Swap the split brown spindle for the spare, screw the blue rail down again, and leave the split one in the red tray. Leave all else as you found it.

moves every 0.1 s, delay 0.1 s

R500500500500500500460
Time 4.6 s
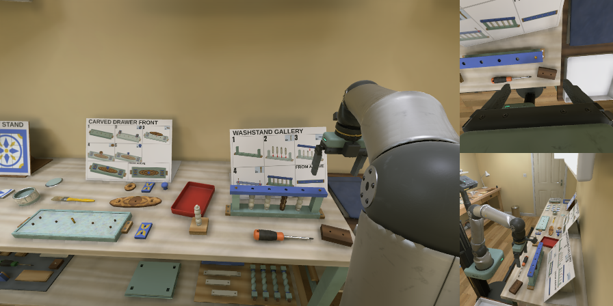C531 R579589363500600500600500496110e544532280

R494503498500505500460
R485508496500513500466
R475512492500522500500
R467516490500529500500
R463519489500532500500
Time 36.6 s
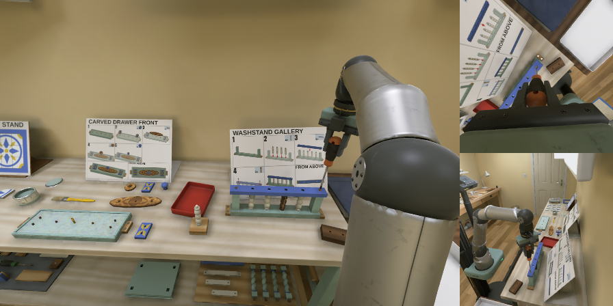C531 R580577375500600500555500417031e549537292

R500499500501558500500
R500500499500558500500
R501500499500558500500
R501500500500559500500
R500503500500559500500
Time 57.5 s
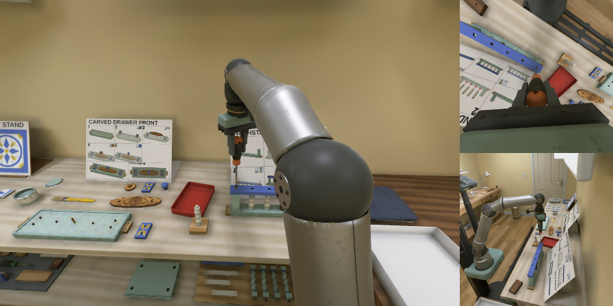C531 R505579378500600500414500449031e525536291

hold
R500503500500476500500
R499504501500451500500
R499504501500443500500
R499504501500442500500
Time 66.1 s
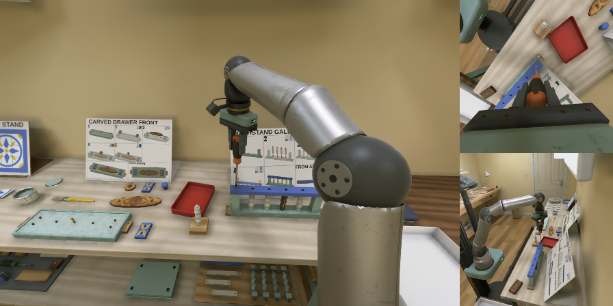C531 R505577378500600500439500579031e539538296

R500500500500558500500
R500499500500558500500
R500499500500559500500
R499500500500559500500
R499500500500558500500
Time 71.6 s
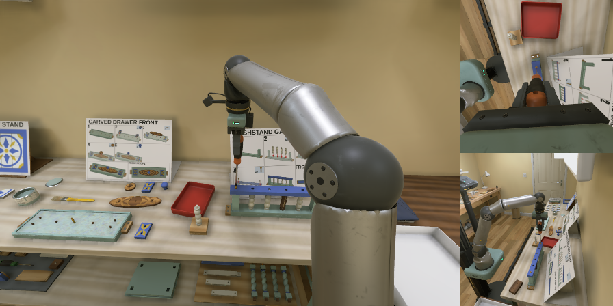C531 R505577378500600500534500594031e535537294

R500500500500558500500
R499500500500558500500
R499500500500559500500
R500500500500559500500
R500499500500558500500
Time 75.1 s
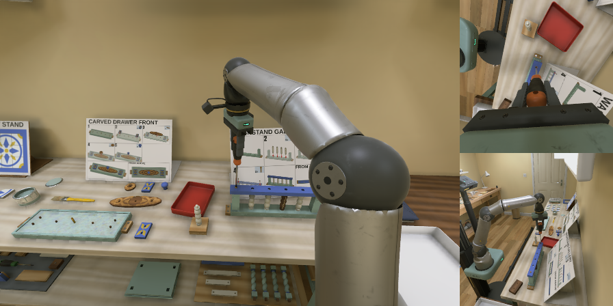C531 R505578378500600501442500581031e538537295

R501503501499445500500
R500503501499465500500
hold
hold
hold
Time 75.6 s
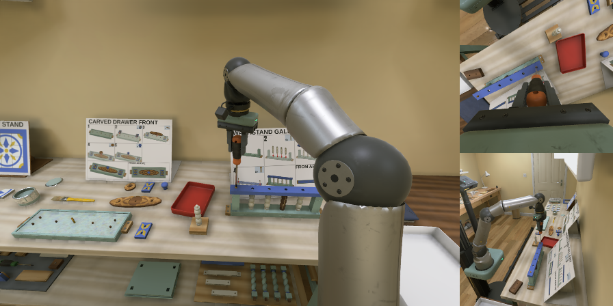C531 R505578378500600500409500541031e539538296

R500499500
R500496500500503500500
R500495500500524500500
R501497500500547500500
R501499500500557500500
R500499499500558500500
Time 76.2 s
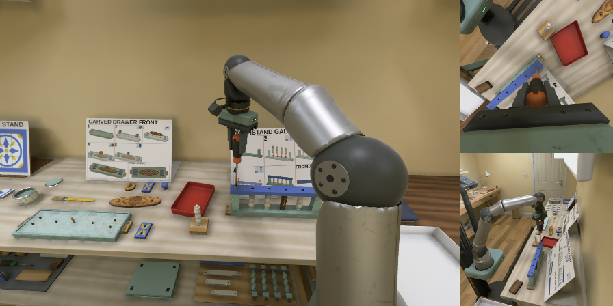C531 R505577378500600500430500572031e538538296

R499500499500558500500
R500500500500558500500
R500500500500558500500
R499500500500558500500
R500500500500559500500
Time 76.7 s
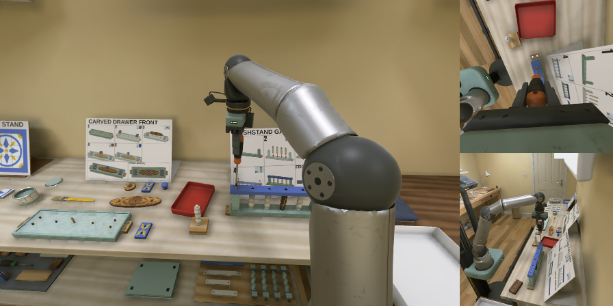C531 R505577378500600500534500594031e534537294

R500500500500559500500
R500500500500558500500
R499499500500558500500
R499499500500558500500
R500500500500558500500
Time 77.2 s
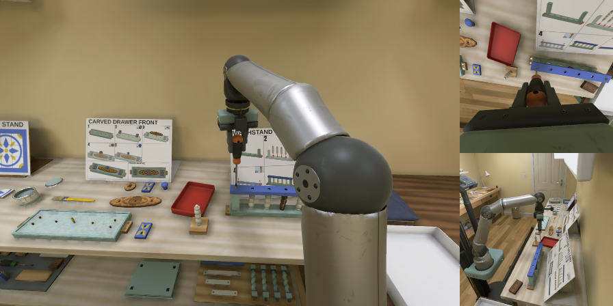C531 R505577378500600500599500510031e531537293

R500500500500559500500
R500500500500559500500
R500500500500558500500
R500499501500558500500
R500499501501559500500
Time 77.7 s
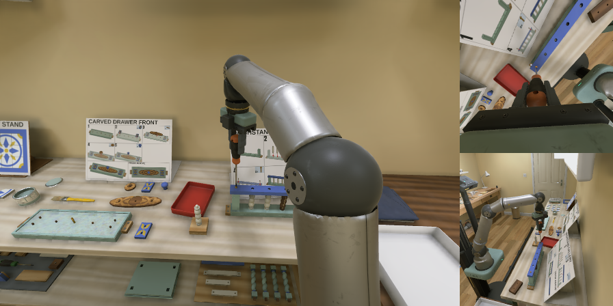C531 R505577378500600500553500415031e528537293

R500501500501558500500
R500503500500558500500
R500506500500550500500e499499500
R500506500500509500500
R501503500500465500500
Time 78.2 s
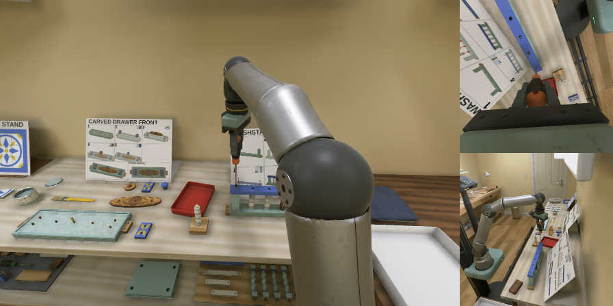C531 R505578378500600500450500413031e526537292

R500503500500445500500
R500503500500441500500
R500503500500440500500
R500503501500440499500
R500503501500440499500
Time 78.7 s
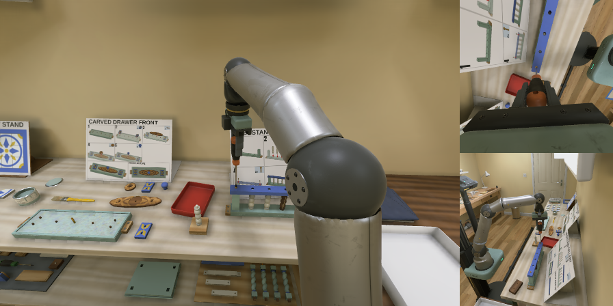C531 R505578378500600501538501408031e528536292

R500503501500441500500
R500503501500441500500
R500503501500440500500
R500503501500440500500
R500503500500440500500
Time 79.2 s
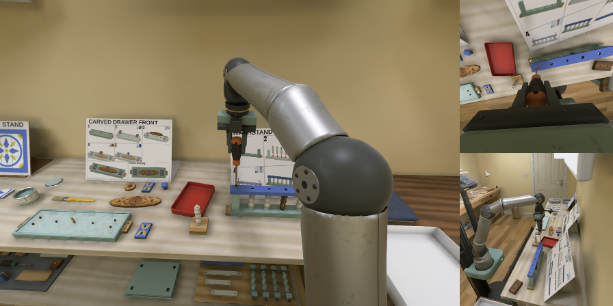C531 R505578378500600500600500505031e532537293

R500503500500440500500
R500503501500441500500
R500503501500441500500
R500503501500440500500
R500503501500440500500
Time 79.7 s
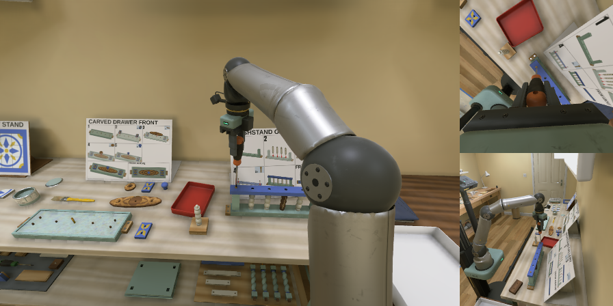C531 R505578378500600500549500587031e534537294

R500503501499440500500
R500503501499440501500
R500503501500441501500
R500503500500441500500
R499503501500444500500
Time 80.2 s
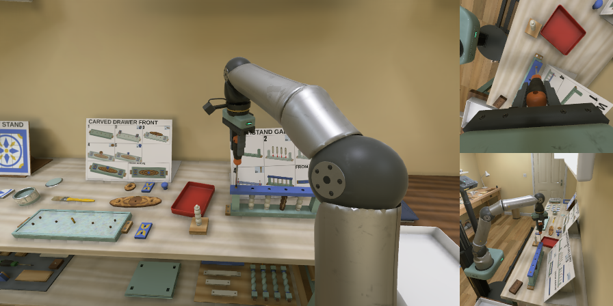C531 R505578378500600500442500582031e537537295

R500503501499465500500
R500503501499487501500
R500503500
R500503500500499500500
hold
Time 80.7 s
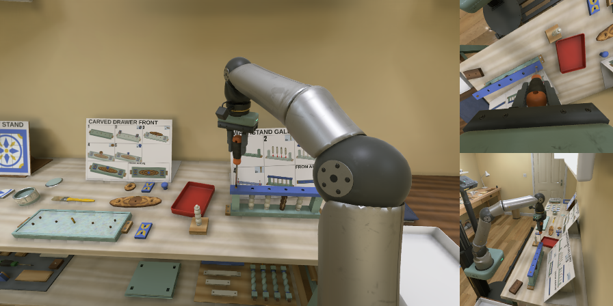C531 R505578378500600500409500541031e539538296

hold
R500499501
R500496501499504500500
R500495500500525500500
R500497499500547500500
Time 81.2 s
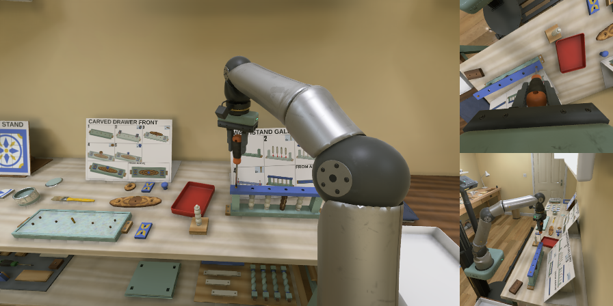C531 R505577378500600500410500543031e539538297

R500499499500556500500
R501500500500558500500
R500499499500558500500
R499499499500558500500
R500500500500558500500
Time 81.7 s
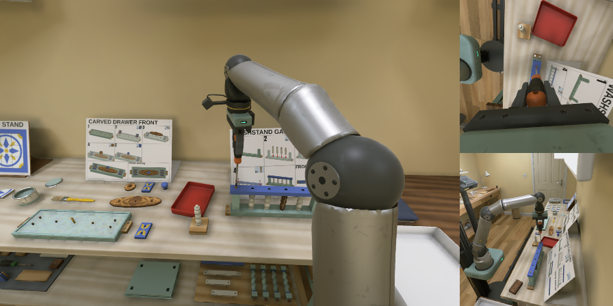C531 R505577378500600500490500599031e535537295

R500500500500559500500
R499500500500559500500
R499500500500558500500
R500500500500558500500
R500500500500558500500
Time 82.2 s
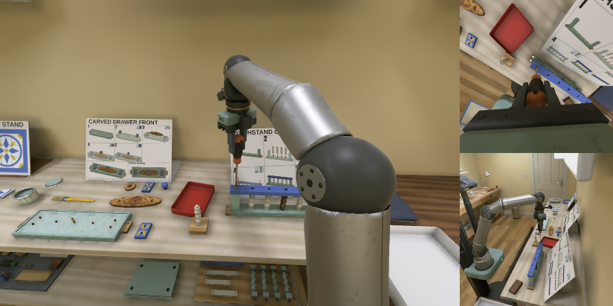C531 R505577378500600500585500552031e532537293

R499500500500558500500
R499500500500559500500
R500499500500559500500
R500499501500558500500
R500500501500558500500
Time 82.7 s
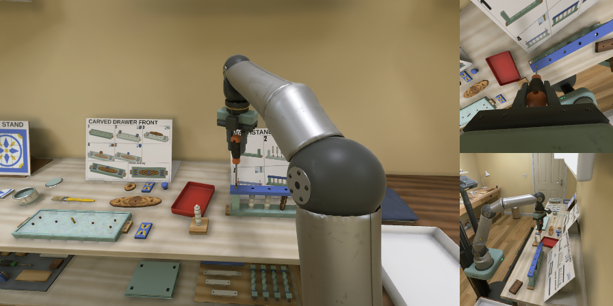C531 R505577378500600500578500437031e528537293

R500500500500558500500e499499499
R500500500501558500500
R500500501501559500500
R500503500500559500500
R501506500500550500500
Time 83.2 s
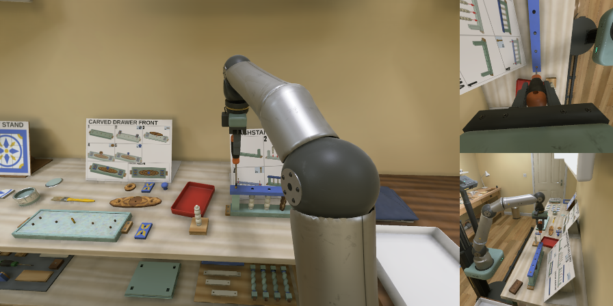C531 R505577378500600500488500401031e527537292

R500505500500509500500
R500503500500465500500
R500503500500445500500
R500503500500440500500
R500503500500440500500
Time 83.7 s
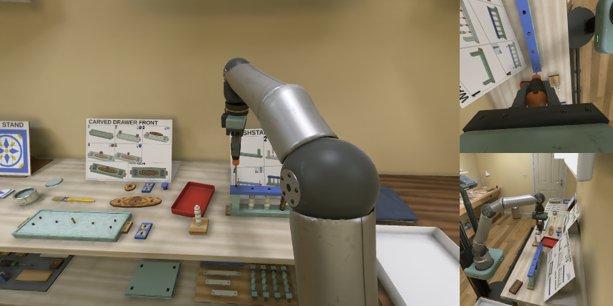C531 R505578378500600500494500400031e527536292

R500503500500440500500
R500503500500440500500
R500503501500441500500
R500503501500441500500
R500503500500440500500
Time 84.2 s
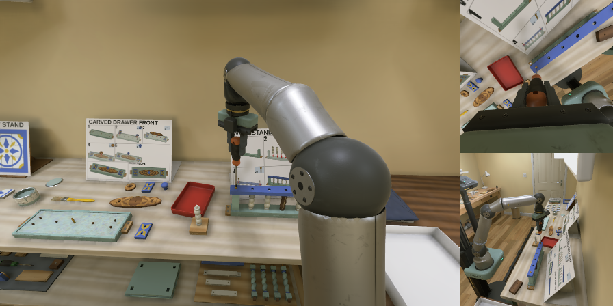C531 R505578378500600500587500451031e530536292

R500503500500440500500
R500503501500440500500
R500503501500440500500
R500503501500440500500
R500503501500440500500
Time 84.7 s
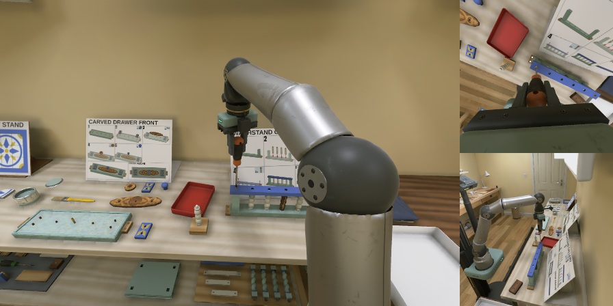C531 R505578378500600500582500558031e533537293

R500503501500440500500
R500503501500441500500
R500503501500441500500
R500503501500440500500
R500503501500440500500
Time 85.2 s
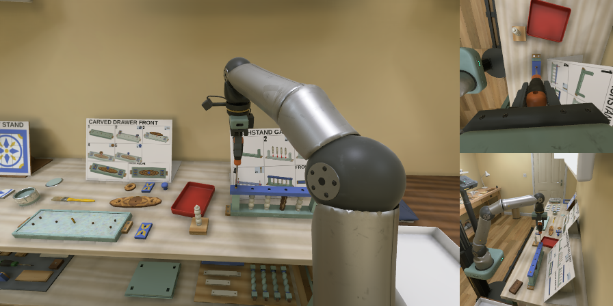C531 R505578378500600500484500599031e536537294

R500503501500440500500e510503506
R500503501499444500500
R500503501499465500500
R500503501500487500500
hold
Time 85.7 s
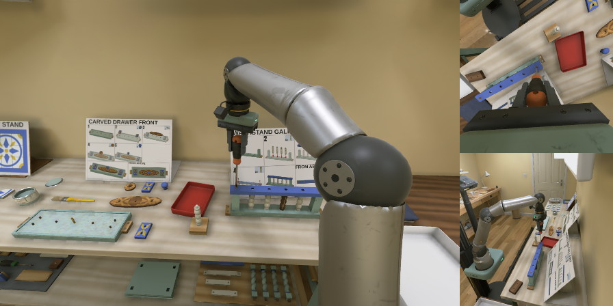C531 R505578378500600500409500542031e540538297

hold
R500499500
R500496500500504500500
R500495500500525500500
R500497500500547500500
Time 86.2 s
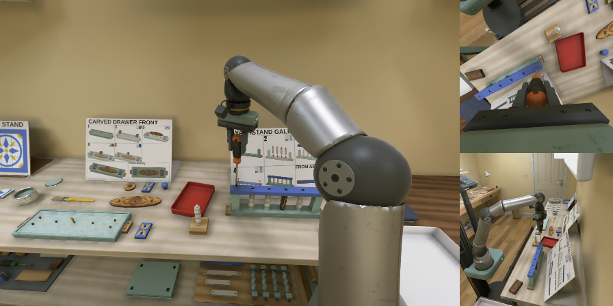C531 R505577378500600500412500548031e539538297

R500499500500556500500
R500499499500558500500
R500500499500558500500
R500500499500558500500
R500503500500558500500
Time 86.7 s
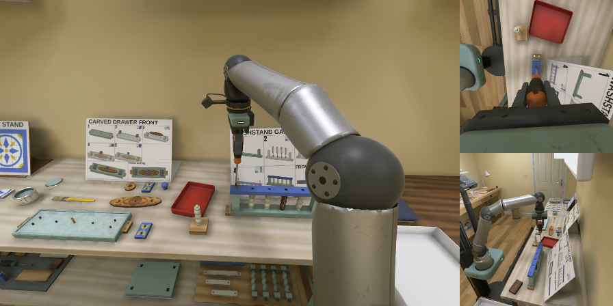C531 R505577378500600500501500600031e536537295

R500507500500550500500
R500506500500509500500
R500503500500465500500
R501503501499445500500
R501503501499440500500
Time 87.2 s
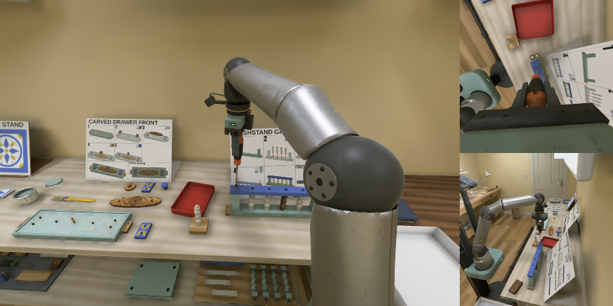C531 R505578378500600500517500598031e535537294

R500503501500440500500
R500503501500440500500
R500503501500440500500
R500503501500444500500
R500503501500465500500
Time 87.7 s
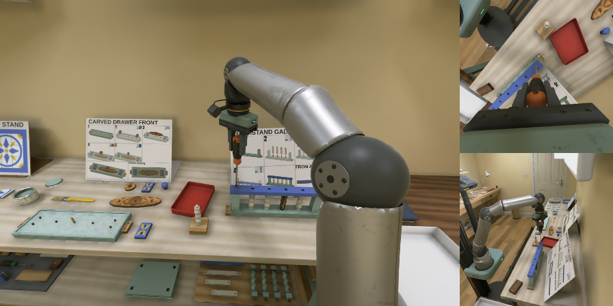C531 R505578378500600500414500551031e539538296

hold
R500503500500497500500
R500503500
hold
hold
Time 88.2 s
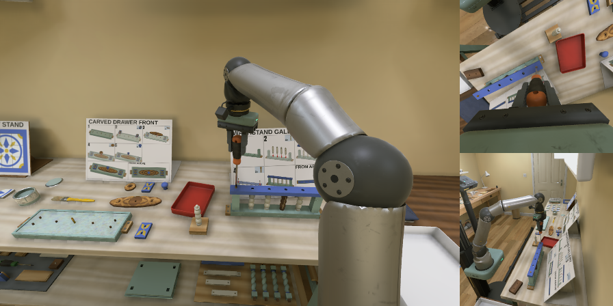C531 R505578378500600501409500541031e539538296

R500499501
R500496501499503500500
R500496500500524500500
R500497499500547500500
R500498499500557500500
R501500500500558500500
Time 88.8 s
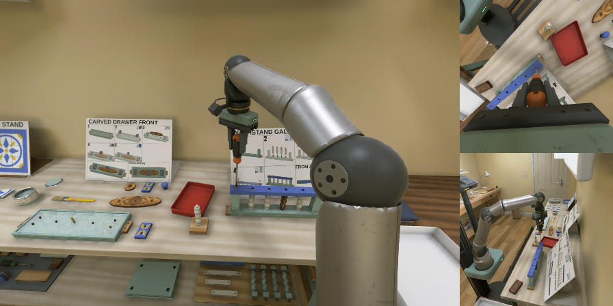C531 R505577378500600500430500571031e538538296

R500500499500558500500
R500499499500558500500
R500500500500558500500
R500500500500559500500
R499500500500559500500
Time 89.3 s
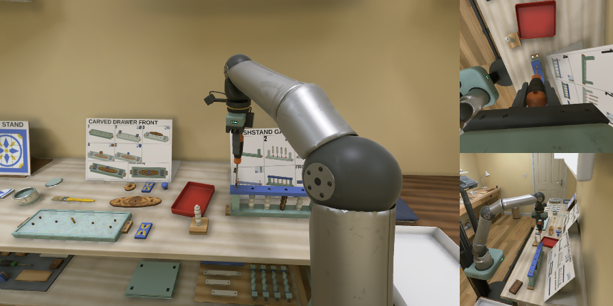C531 R505577378500600500534500594031e534537294

R499500500500558500500
R500500500500558500500
R500499500500559500500
R499499500500558500500
R499500500500558500500
